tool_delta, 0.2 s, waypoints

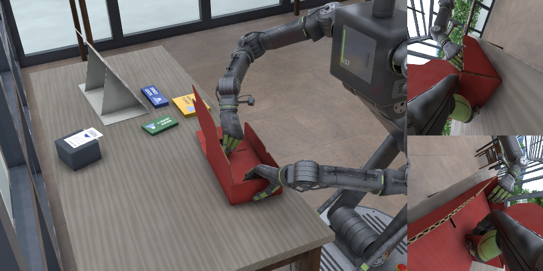R 10 943 1364, -44 88 -19, 46 4 -89, 0, tips 19 29 122, 21 46 124, 4 41 122, -12 48 122, -28 88 110. L 93 953 1151, -56 83 1, 28 20 -94, 5, tips 11 -36 123, 20 -56 124, 3 -56 126, -12 -60 121, -28 -62 109. Base. Camera 975, -4 54 84, 100 7 0

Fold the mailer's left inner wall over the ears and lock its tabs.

R495500491501501500517t499490500i501516501m500517502r499515501l499508497 L513504517499501501495t505490497i500502499m501507497r500499500l501502500 B500500500
